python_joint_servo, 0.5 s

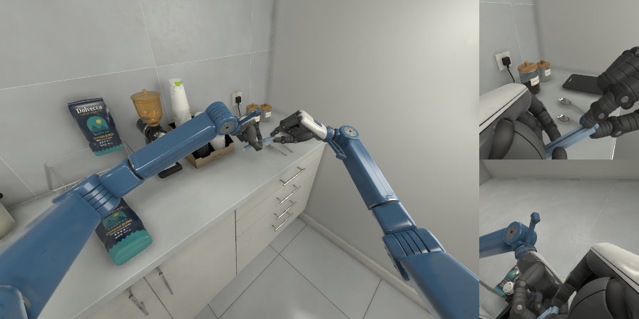R joints 48 25 -23 67 131 -73 -75, 842 -114 194, 8 89 -44, 4 44 90, 0, tips 22 50 177, 23 79 179, 9 64 89, -14 61 79, -31 60 72. L joints 65 26 -59 97 44 -65 72, 849 -57 144, 8 -53 -85, -100 0 -9, 0, tips 24 -54 153, 26 -83 155, 9 -61 93, -14 -58 83, -30 -58 75. Torso joints 369. Camera 147 3 587, 80 4 -60, 5 -100 0
right.servo_j([0.841, 0.435, -0.395, 1.176, 2.286, -1.267, -1.310])
right.gripper.move(0.000)
right.move_thumb(0.022, 0.050, 0.177)
right.move_index(0.023, 0.079, 0.179)
right.move_middle(0.009, 0.064, 0.089)
right.move_ring(-0.014, 0.061, 0.079)
right.move_little(-0.031, 0.060, 0.072)
left.servo_j([1.134, 0.453, -1.023, 1.694, 0.769, -1.133, 1.249])
left.gripper.move(0.000)
left.move_thumb(0.024, -0.054, 0.153)
left.move_index(0.026, -0.083, 0.155)
left.move_middle(0.009, -0.061, 0.093)
left.move_ring(-0.014, -0.058, 0.083)
left.move_little(-0.030, -0.058, 0.075)
torso.move(0.369)

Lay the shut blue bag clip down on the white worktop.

right.servo_j([0.845, 0.448, -0.414, 1.177, 2.307, -1.260, -1.317])
right.gripper.move(0.001)
right.move_thumb(0.022, 0.049, 0.177)
right.move_index(0.023, 0.080, 0.179)
right.move_ring(-0.014, 0.061, 0.080)
right.move_little(-0.030, 0.059, 0.072)
left.move_thumb(0.026, -0.067, 0.147)
left.move_index(0.028, -0.069, 0.149)
left.move_middle(0.009, -0.063, 0.090)
left.move_ring(-0.015, -0.060, 0.080)
left.move_little(-0.030, -0.059, 0.072)
